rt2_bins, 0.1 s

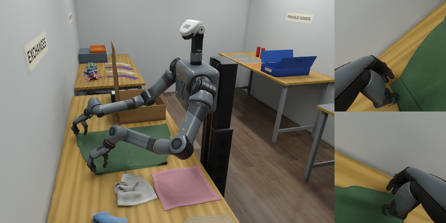R 724 -224 54, 1 1 -100, 97 -24 0, 35, tips 17 20 123, 26 72 125, 6 72 125, -15 72 121. L 601 147 43, 0 1 -100, -100 -5 0, 35, tips 17 -20 123, 26 -72 125, 6 -72 125, -15 -72 121. Base. Camera 500 1303 860, -20 -89 -41, -98 21 1

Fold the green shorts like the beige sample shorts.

0 129 126 123 128 128 130 171 128 131 128 128 126 128 128 127 128 128 128 128 128 128 124 128 128 128 174 128 125 128 128 130 128 128 129 128 128 128 128 128 128 128
